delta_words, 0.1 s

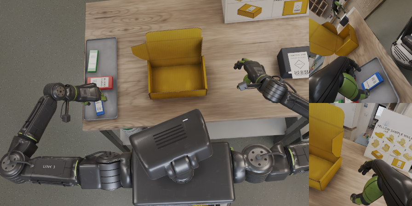R 214 1179 500, -35 93 12, 0 -12 99, 63, tips 15 8 124, 24 85 125, 6 86 126, -10 41 65, -21 39 60. L -372 1250 441, -3 99 10, -98 -1 -19, 36, tips 15 -12 125, 15 -82 125, 6 -44 74, -10 -40 66, -22 -39 59. Base. Camera 2179, -9 94 32, 100 10 0

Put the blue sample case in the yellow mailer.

R right 0 tipaway 0 close 1t500501500m500500500r500500500l500500500 L left 2 down 21 away 1 ccw 1 open 1t500500500m500500500r500500499l500500499 B500500500
